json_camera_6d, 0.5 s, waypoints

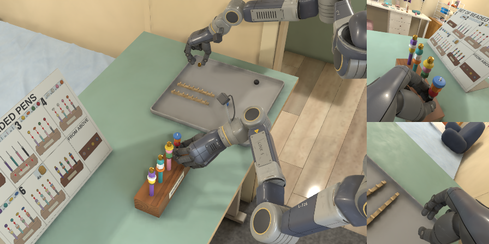R 52 -213 1716, 0 72 70, -95 -22 23, 20, tips 14 29 125, 23 64 125, 6 64 125, -10 41 66, -21 39 59. L -16 76 1392, -69 11 72, 54 -59 61, 5, tips 15 -37 124, 20 -57 125, 4 -59 125, -12 -52 122, -26 -53 109. Base. Camera 1111, 0 -72 -70
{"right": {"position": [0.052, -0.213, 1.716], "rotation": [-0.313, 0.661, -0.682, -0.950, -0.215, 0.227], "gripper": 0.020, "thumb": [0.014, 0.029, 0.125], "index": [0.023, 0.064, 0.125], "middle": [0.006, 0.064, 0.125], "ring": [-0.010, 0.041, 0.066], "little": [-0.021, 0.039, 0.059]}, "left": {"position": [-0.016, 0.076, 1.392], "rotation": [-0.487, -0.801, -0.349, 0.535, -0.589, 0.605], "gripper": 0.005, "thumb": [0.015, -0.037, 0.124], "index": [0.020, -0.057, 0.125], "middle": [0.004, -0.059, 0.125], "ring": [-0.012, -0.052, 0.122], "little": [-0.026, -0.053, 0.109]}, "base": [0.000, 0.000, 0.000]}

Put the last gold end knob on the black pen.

{"right": {"position": [0.061, -0.235, 1.763], "rotation": [-0.213, 0.685, -0.697, -0.977, -0.146, 0.155], "gripper": 0.020, "thumb": [0.015, 0.029, 0.125], "index": [0.023, 0.064, 0.125], "middle": [0.006, 0.064, 0.125], "ring": [-0.010, 0.041, 0.065], "little": [-0.021, 0.039, 0.059]}, "left": {"position": [-0.016, 0.075, 1.392], "rotation": [-0.488, -0.799, -0.351, 0.534, -0.591, 0.604], "gripper": 0.000, "thumb": [0.017, -0.055, 0.117], "index": [0.020, -0.046, 0.121], "middle": [0.004, -0.052, 0.122], "ring": [-0.012, -0.052, 0.122], "little": [-0.028, -0.053, 0.109]}, "base": [0.000, 0.000, 0.000]}
